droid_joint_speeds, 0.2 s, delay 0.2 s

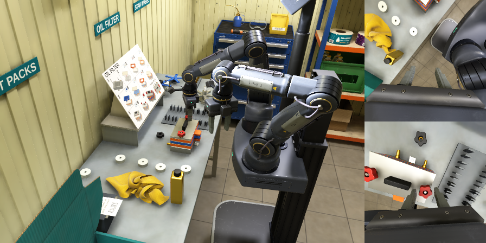R joints -72 49 -66 106 29 58 157, 408 -66 115, 0 0 -100, 32 -95 0, 46. L joints -22 -21 -7 114 -22 92 -45, 251 270 280, 0 0 -100, -87 -49 -1, 52. Torso joints 511. Base. Camera 244 1238 918, 12 -83 -54, -99 -16 2

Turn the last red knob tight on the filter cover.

[-0.15, -0.45, -0.26, 0.09, -0.42, 0.16, -0.42, 0.58, 0.00, 0.00, 0.00, 0.00, 0.00, 0.00, 0.00, 0.53, 0.000, 0.000, 0.000, 0.00]
